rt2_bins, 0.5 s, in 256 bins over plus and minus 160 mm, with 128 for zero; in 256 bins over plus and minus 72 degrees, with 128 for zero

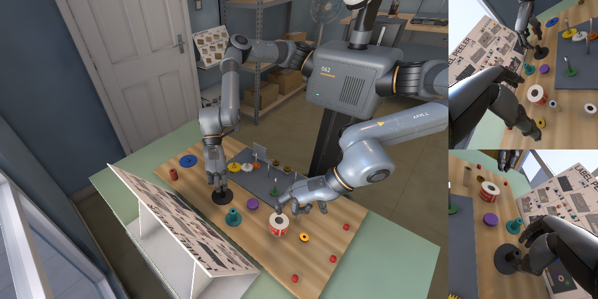R 696 -114 86, 0 0 -100, 67 74 0, 36, tips 17 21 123, 26 73 125, 6 73 125, -13 40 67. L 645 154 134, 0 0 -100, -61 79 0, 96, tips 17 12 122, 29 -105 124, 6 -106 125, -13 -40 67. Base. Camera 1032 288 662, -52 -57 -64, -70 71 -6

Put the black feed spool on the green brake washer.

0 127 128 107 128 128 128 217 128 137 128 127 118 128 128 118 128 128 128 128 138 134 121 127 128 136 74 128 113 129 127 141 129 128 143 128 128 128 128 128 128 128
